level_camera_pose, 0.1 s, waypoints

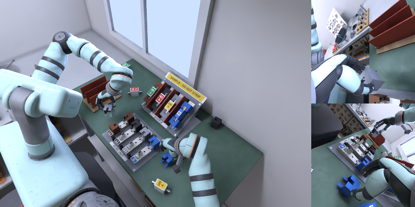R 49 728 365, 0 100 0, -65 0 76, 44, tips 13 11 104, 18 68 105, 3 68 105. L -219 688 573, 4 98 -17, 99 -6 -13, 33, tips 13 -15 104, 18 -60 105, 4 -61 105. Base. Camera 803, 0 76 66, 100 0 0
R512682341500600500435500576044t500500500i500500500m500500500 L445672393504598483599494487033t500500500i500500500m500500500 B500500500

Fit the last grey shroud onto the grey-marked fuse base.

Rm500499500 L455669392498599488577494437018t501487497i500509498m500505499
